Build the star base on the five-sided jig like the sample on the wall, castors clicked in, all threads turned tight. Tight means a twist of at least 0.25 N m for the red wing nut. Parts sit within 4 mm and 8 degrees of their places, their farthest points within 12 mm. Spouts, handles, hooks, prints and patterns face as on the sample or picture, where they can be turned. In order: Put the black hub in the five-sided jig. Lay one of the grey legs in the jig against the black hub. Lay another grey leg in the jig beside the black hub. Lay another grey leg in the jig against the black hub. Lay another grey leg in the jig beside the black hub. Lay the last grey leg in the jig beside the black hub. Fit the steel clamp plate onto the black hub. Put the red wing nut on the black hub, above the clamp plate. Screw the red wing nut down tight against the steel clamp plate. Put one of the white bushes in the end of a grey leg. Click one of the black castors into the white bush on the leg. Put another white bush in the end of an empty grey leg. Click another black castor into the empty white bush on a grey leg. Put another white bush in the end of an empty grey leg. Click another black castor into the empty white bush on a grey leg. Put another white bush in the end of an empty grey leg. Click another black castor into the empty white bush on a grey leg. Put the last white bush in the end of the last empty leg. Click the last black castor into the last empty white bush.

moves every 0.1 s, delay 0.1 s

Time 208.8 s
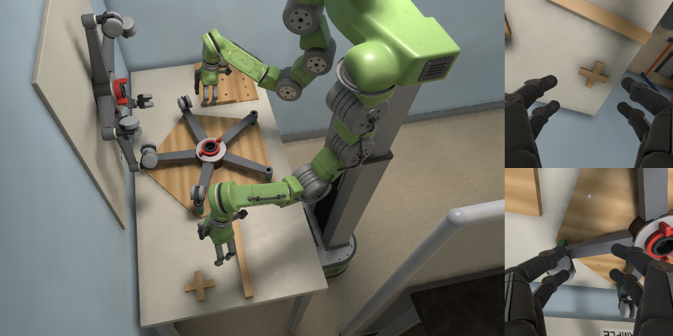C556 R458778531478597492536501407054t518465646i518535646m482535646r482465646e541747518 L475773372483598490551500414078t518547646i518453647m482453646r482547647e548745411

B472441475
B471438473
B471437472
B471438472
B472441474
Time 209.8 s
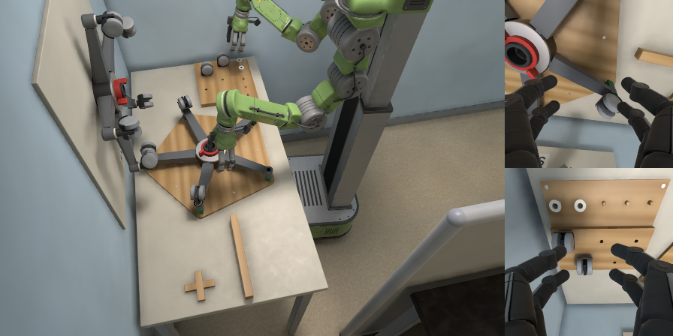C556 R484778607477597495521500402054t518465646i518535646m482535646r482465646e562747577 L475772447481598492537499407078t518547646i518453647m482453646r482547647e552745470

hold
hold
hold
hold
hold
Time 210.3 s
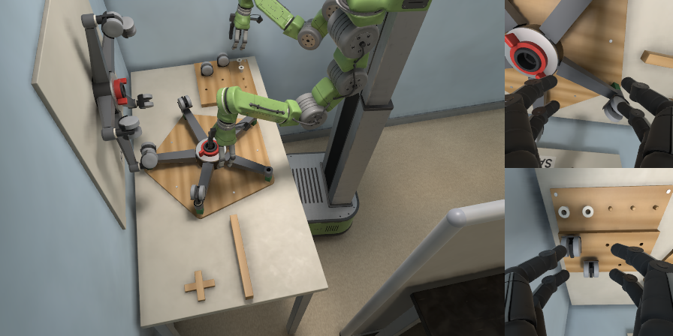C556 R486778609477597496520501402054t518465646i518535646m482535646r482465646e564747582 L475773449481598493536500407078t518547646i518453647m482453646r482547647e553745475

hold
R502511503t500503500i500497500m500497500r500503500 L508498494500499500500
R502524503t500508500i500491500m500492500r500509500 L514498482500499499500
R502539503t500504499i500493499m500493499r500507499 L521498468501498498500
R502546503t500519495i500472491m500472492r500528491 L526498460501497498500
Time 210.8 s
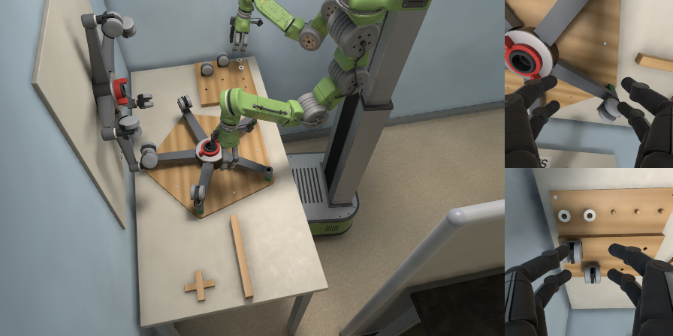C556 R486787611477597495520500402042t518471646i518529646m482530646r482471646e566749582 L480772443483598493537500407078t518547646i518453647m482453646r482547647e555745474

R502546502500500501500t500503500i500498500m500498500r500502500 L528498457501497498500
R502539502i500499501m500499501r500501501 L528497459501497497500
R502529502t500495503i500509504m500509504r500491504 L523497468
R502519501 L516498479
R501509501r500497501 L508499490499499499500
